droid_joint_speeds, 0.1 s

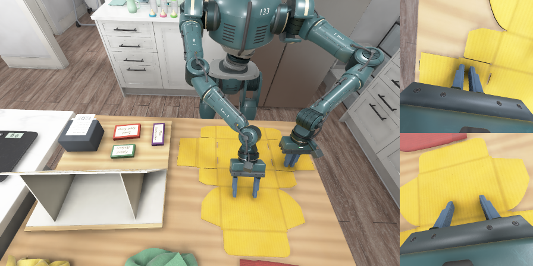R joints 73 -6 -96 38 49 -50 59, 685 19 19, 61 2 -79, 5 -100 1, 60. L joints 82 38 -103 86 74 -64 56, 549 204 17, 22 1 -98, 5 -100 0, 12. Torso joints 441. Base. Camera 954 -128 660, -64 -4 -77, -7 100 2

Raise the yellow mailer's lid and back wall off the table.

[0.01, 0.10, -0.02, 0.21, -0.06, -0.06, 0.12, 0.46, 0.02, 0.04, -0.01, 0.12, -0.04, -0.02, 0.08, 1.00, -0.002, 0.000, 0.000, 0.00]
